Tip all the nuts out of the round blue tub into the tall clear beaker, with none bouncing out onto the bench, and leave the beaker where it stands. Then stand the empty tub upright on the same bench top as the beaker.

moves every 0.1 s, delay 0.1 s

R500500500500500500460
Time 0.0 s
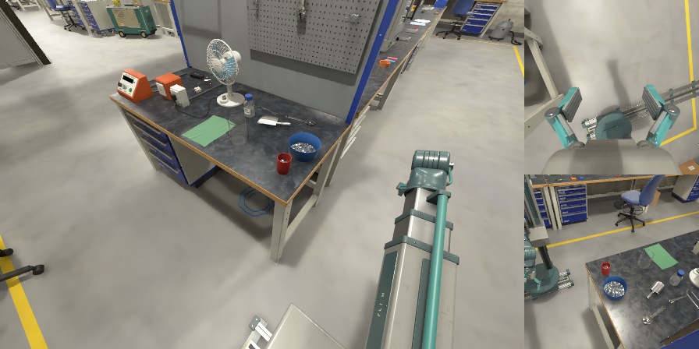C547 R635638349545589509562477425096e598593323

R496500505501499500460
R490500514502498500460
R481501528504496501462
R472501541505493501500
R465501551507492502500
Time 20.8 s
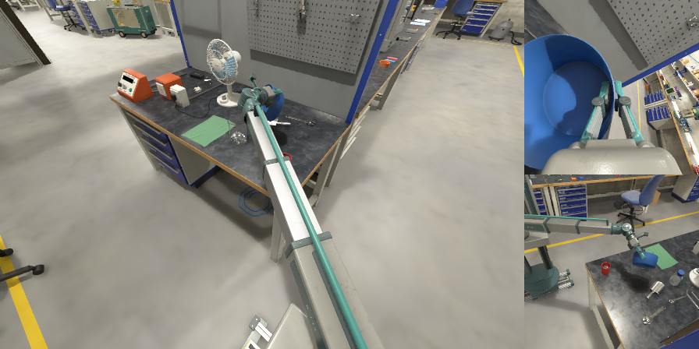C547 R518604480556526579564426478005e491593411

R531537501495502524500
R527540501495501524500
R523542501495501524500
R520543501495501524500
R517545500495502524500
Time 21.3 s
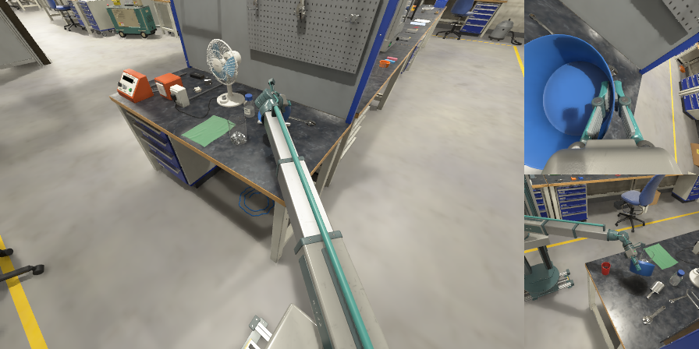C547 R530619480546548575584449481005e507594413

R514546500494502524500
R511547500494502524500
R509547500495501524500
R508547500495501525500
R506548499495501525500
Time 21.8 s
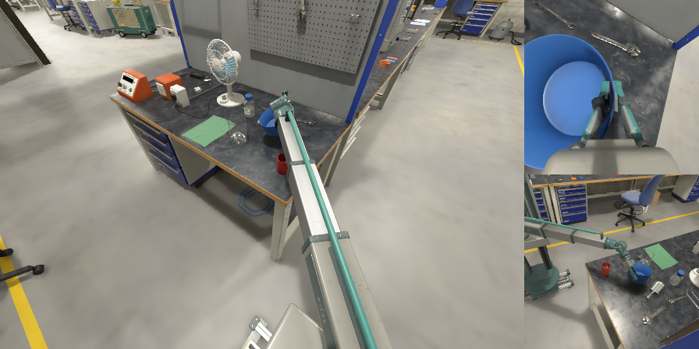C547 R535637480529565570596478482005e520602416

R506549499495501524500
R504547499495501521500
R503543499496501517500
R502538500497501511500
R502531500499501506500
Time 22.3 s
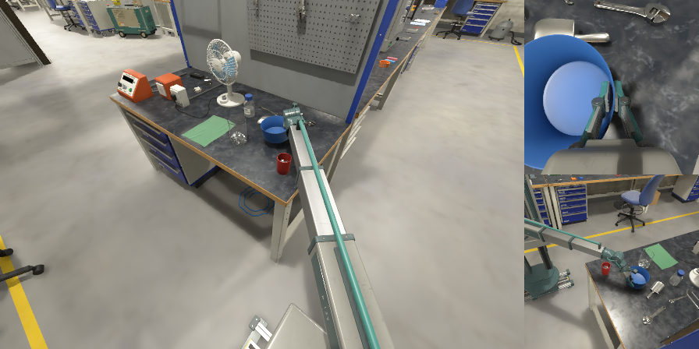C547 R537656480509575565598505481005e533613418

R501525500
R501518499
R500510499
R500505499
R500502500
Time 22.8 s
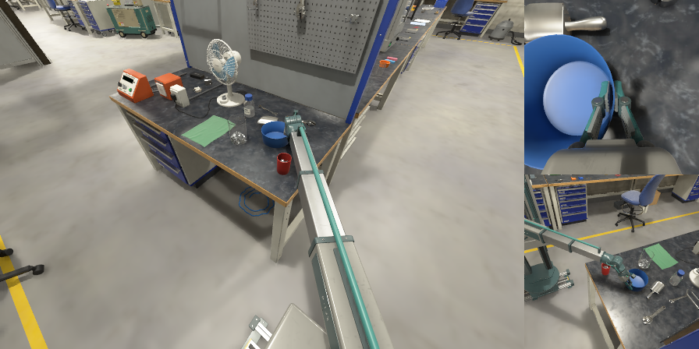C547 R537665480507576565598508480005e535621418

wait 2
R500501500500500500540
R500501500500500500540
R500501500500500499540
R500500500500500499540
R500500500500500499533
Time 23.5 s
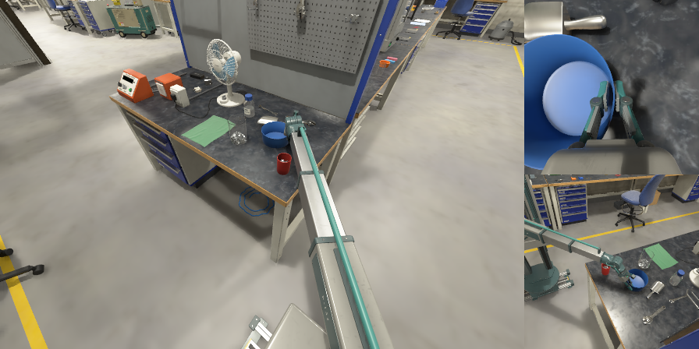C547 R538665480506576565598509480014e535622418

hold
R500500500
hold
R500498500
R500490499
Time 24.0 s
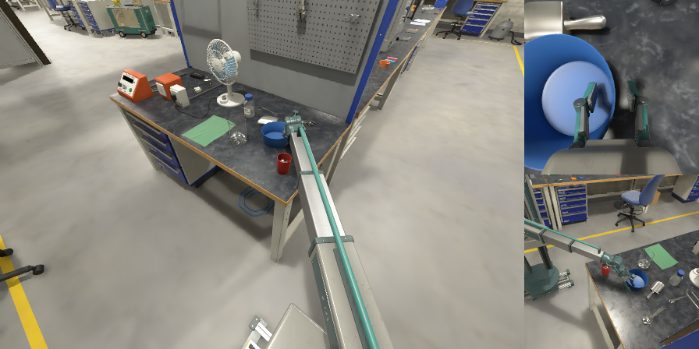C547 R537665480507576565598508480047e535622418

R500479497
R499464493
R499453489
R498445484
R498443479
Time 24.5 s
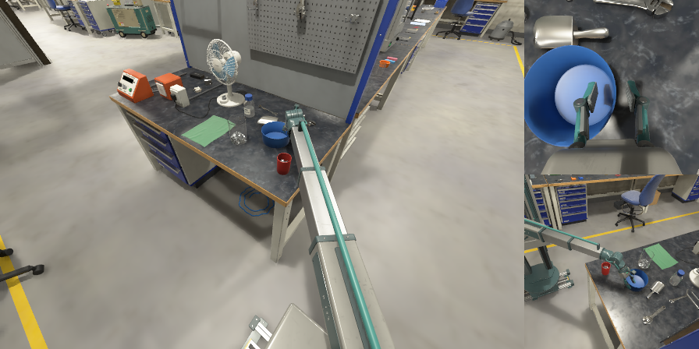C547 R537654478507576565598508480047e535614417

R497444474
R497449471
R497459473
R498469479
R499481487
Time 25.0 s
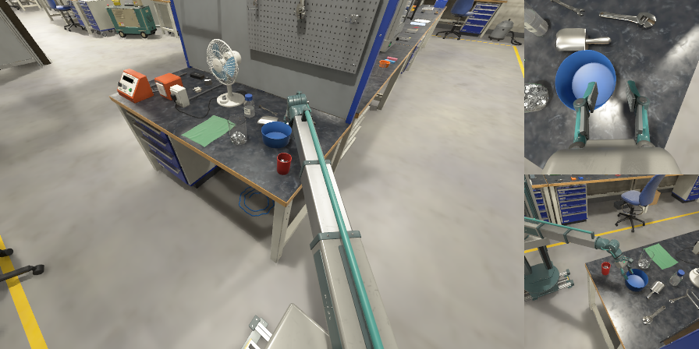C547 R538635469507576565598508480047e535597408

hold
R500497498
hold
hold
hold
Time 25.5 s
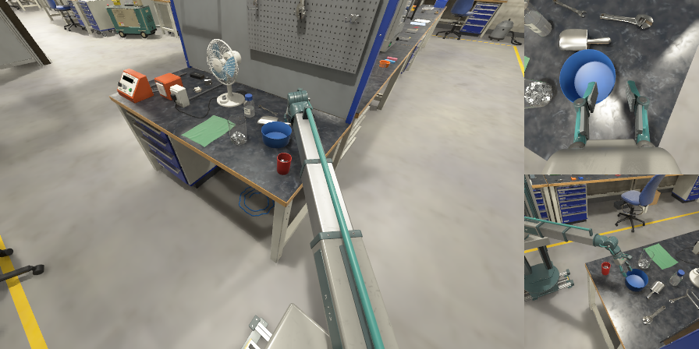C547 R536630465507576565598508480047e534591404

hold
hold
hold
hold
hold
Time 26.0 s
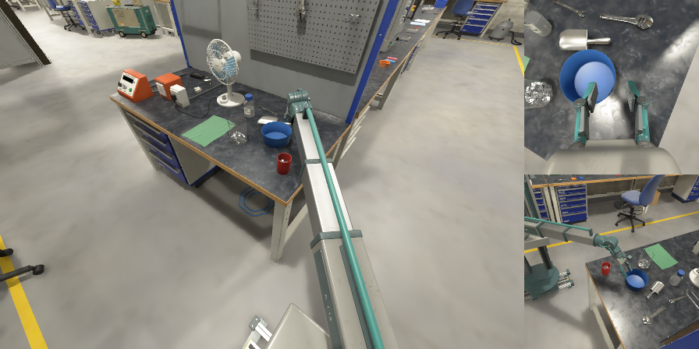C547 R536630465507576565598508480047e534591404

done
